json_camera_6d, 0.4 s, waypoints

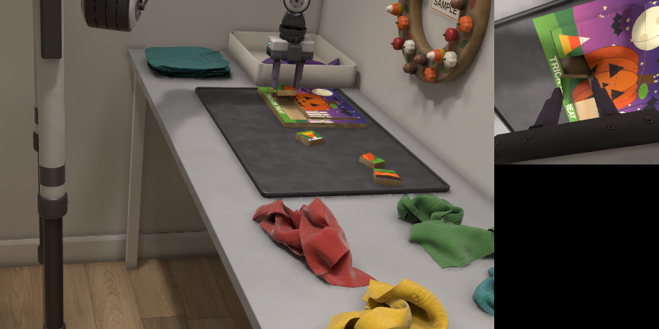R 99 -206 1961, -10 91 40, 96 -1 26, 47. Base. Camera 663, 11 -91 -41
{"arm": {"position": [0.099, -0.206, 1.961], "rotation": [-0.242, -0.414, 0.878, 0.965, -0.006, 0.263], "gripper": 0.047}, "base": [0.000, 0.000, 0.000]}

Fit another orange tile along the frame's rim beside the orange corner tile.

{"arm": {"position": [0.100, -0.206, 1.985], "rotation": [-0.372, -0.417, 0.829, 0.922, -0.063, 0.383], "gripper": 0.039}, "base": [0.000, 0.000, 0.000]}
